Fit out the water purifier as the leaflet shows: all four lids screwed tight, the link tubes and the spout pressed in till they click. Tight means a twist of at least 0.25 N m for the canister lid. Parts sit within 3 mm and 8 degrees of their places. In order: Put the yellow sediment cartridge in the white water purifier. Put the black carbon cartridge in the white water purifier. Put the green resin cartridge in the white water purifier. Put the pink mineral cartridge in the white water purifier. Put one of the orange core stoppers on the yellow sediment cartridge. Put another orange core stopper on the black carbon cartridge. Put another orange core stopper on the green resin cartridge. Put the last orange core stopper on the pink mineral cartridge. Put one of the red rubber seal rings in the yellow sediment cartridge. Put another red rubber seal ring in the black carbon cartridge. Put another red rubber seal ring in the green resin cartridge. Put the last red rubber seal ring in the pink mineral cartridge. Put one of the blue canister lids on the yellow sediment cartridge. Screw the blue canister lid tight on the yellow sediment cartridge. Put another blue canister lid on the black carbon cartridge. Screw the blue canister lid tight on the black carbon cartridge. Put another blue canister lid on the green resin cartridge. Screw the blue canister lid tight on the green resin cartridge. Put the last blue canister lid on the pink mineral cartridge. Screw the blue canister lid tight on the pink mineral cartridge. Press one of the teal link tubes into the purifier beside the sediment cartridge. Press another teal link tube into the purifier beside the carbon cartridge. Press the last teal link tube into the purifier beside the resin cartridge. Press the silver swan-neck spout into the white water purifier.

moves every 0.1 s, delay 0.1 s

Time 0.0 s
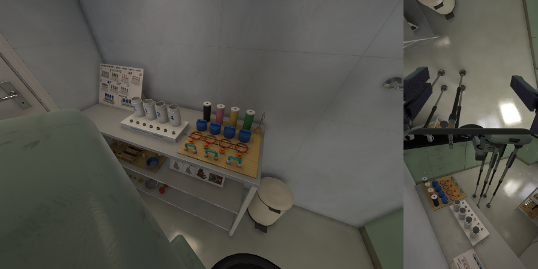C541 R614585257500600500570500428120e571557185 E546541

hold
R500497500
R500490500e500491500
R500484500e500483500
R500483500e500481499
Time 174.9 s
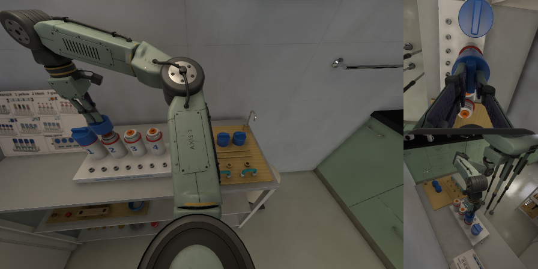C545 R399577349500600500481500598013e483538328 E495545

R500519500
R500514500
R500510500
R500507500
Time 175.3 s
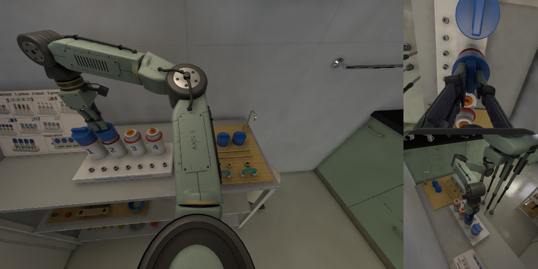C545 R399585349500600500481500598013e485542330 E495545

hold
hold
R500502500500522499500
R500502500500544499500e500501500
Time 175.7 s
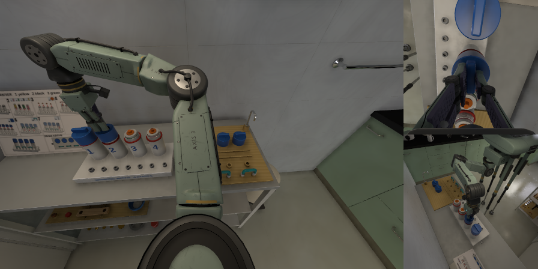C545 R398586349500600500485500599013e485543331 E495545

R501502500500551499500
R501502500500552499500e501501500
R501502500500553499500
R501502500500553499500
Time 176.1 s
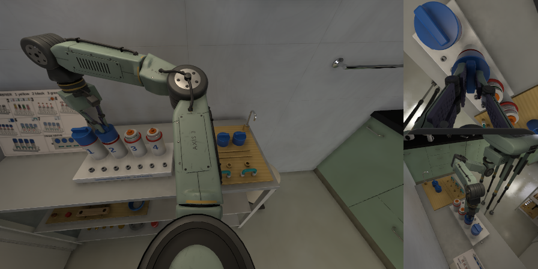C545 R399586349500600500559500581013e485543331 E495545

R501502500500552499500e500503501
R501502500500553499500
R501502500500552499500
R501502500500554500500e501502501
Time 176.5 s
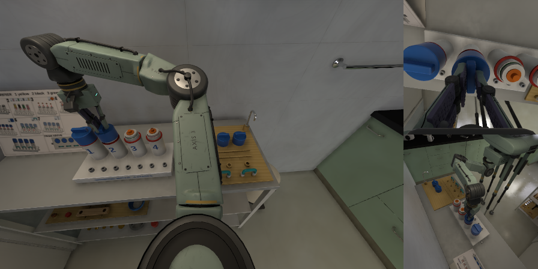C545 R399586349500600500597500525013e485542331 E495545

R501502499500554500500
R500502499500554499500e499503501
R500502499500552500500
R500502499500552500500
